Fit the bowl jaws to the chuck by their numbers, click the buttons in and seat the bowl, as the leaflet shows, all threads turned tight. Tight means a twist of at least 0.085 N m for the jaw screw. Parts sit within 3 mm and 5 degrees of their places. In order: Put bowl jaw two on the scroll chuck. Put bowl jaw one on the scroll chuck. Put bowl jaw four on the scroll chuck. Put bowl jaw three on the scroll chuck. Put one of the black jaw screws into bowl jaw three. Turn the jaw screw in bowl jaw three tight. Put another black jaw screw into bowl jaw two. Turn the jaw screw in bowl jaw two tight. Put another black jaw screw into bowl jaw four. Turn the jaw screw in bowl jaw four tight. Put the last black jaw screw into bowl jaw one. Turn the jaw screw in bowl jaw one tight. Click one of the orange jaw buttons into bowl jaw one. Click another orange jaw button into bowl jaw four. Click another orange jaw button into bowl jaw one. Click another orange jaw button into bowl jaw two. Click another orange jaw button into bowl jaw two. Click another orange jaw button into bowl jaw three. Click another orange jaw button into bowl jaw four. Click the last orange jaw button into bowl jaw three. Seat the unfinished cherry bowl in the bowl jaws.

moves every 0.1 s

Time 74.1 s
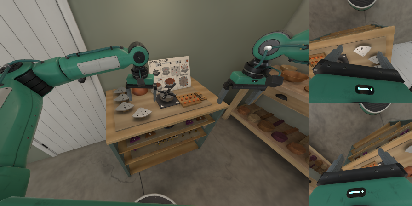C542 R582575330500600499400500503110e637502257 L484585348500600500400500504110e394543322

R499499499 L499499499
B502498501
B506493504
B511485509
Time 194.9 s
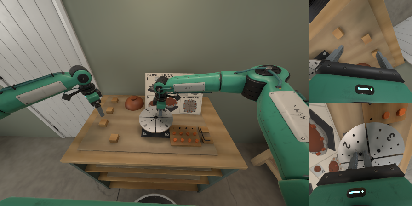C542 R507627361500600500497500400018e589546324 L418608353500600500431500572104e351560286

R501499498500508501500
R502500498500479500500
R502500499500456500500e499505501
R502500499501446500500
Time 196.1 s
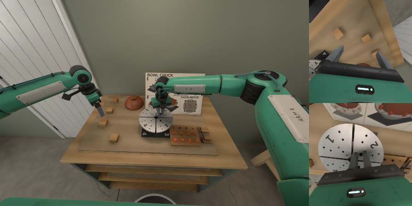C542 R508627361500600500592500539016e591550324 L418608353500600500431500572104e352560286

R501499499501443500500
R501499499500443500500
R501499499500445500500
R501499499501444500500e498503501
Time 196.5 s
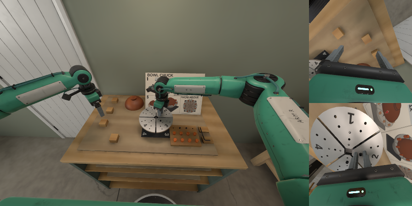C542 R508627361500600500542500591016e591553324 L418608353500600500431500572104e352560286

R501500499501444500500
R501499499501445500500
R501499499500444500500
R501499499500444500500
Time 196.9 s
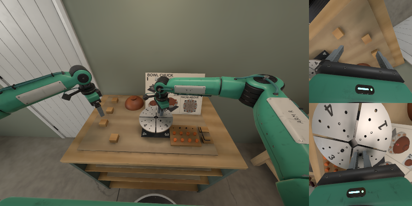C542 R507627361500600500452500588016e592554324 L418608353500600500431500572104e352560286

R501499499500444500500e500502500
R502499498501444500500
R501499498501445500500
R501500499500443500500
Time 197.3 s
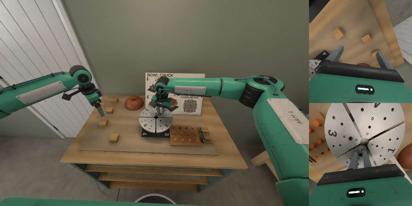C542 R508627361500600500403500523016e592555324 L418608353500600500431500572104e352560286

R501500500500444499500
R501499499501444500500
R501498499501448500500e500501500
R501499499501467500500
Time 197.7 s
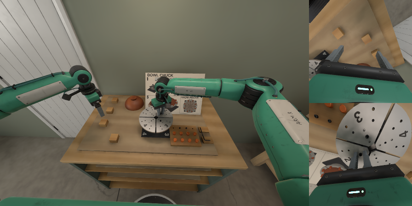C542 R508627361500600500411500454016e592556324 L418608353500600500431500572104e352560286

R501499499500487500500
hold
hold
R501499499500501500484
